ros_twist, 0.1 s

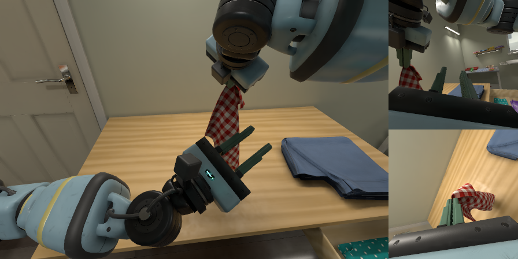R 621 -86 1160, 74 -11 -66, -56 -65 -52, 2. L 460 -110 1106, 51 -80 31, -69 -60 -41, 31. Base. Head 0 34. Camera 212 0 1301, 83 0 -56, 0 -100 0

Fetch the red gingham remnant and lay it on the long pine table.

right_twist: {linear: {x: 0.000, y: 0.000, z: 0.000}, angular: {x: 0.00, y: 0.00, z: 0.00}}
right_gripper: {position: 0.003}
left_twist: {linear: {x: 0.069, y: 0.052, z: -0.071}, angular: {x: -0.20, y: 0.63, z: 0.60}}
left_gripper: {position: 0.031}
cmd_vel: {linear: {x: 0.000, y: 0.000}, angular: {z: 0.00}}
head: {pan: 0.00, tilt: 0.00}
